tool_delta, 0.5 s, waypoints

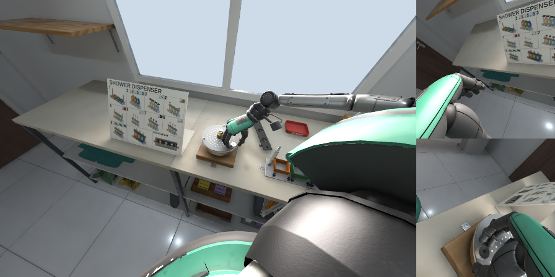R 118 446 393, 1 100 -1, -99 1 -11, 33, tips 15 23 125, 24 70 126, 6 71 126, -10 41 65, -21 39 59. L -361 164 127, 0 100 0, 53 0 -85, 96, tips 15 12 123, 21 -106 124, 4 -106 125, -13 -107 122, -28 -104 102. Base. Head -32 45. Camera 555, 1 72 69, 100 -2 0

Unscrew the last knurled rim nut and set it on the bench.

R502502498498500590501t500499500i500501500m500500500l500500501 L500500500500500500500 B499500500
